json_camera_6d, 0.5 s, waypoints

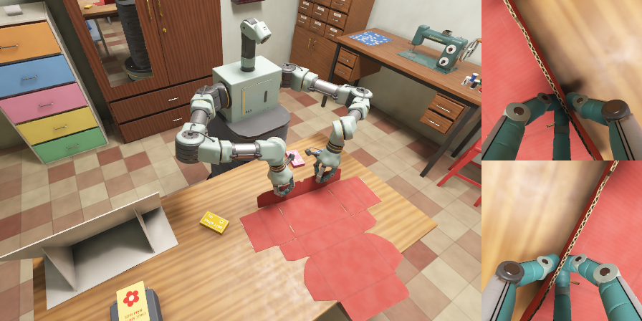R 174 124 1030, 26 68 69, 36 60 -72, 0, tips 0 -11 147, 6 3 146, -6 4 146. L 332 79 1076, -19 81 56, -40 -58 71, 2, tips 0 13 147, 7 -3 147, -6 -3 147. Base. Camera 876, 1 -70 -71
{"right": {"position": [0.174, 0.124, 1.030], "rotation": [0.897, -0.433, 0.085, 0.355, 0.595, -0.721], "gripper": 0.000, "thumb": [0.000, -0.011, 0.147], "index": [0.006, 0.003, 0.146], "middle": [-0.006, 0.004, 0.146]}, "left": {"position": [0.332, 0.079, 1.076], "rotation": [-0.898, 0.089, -0.430, -0.398, -0.581, 0.711], "gripper": 0.002, "thumb": [0.000, 0.013, 0.147], "index": [0.007, -0.003, 0.147], "middle": [-0.006, -0.003, 0.147]}, "base": [0.000, 0.000, 0.000]}

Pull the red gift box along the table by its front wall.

{"right": {"position": [0.168, 0.081, 1.073], "rotation": [0.848, -0.504, 0.165, 0.467, 0.562, -0.683], "gripper": 0.000, "thumb": [0.000, 0.000, 0.141], "index": [-0.007, -0.004, 0.138], "middle": [0.007, -0.005, 0.137]}, "left": {"position": [0.318, 0.023, 1.132], "rotation": [-0.850, 0.160, -0.502, -0.499, -0.548, 0.671], "gripper": 0.000, "thumb": [0.000, 0.002, 0.141], "index": [-0.006, 0.004, 0.138], "middle": [0.010, 0.005, 0.137]}, "base": [0.000, 0.000, 0.000]}
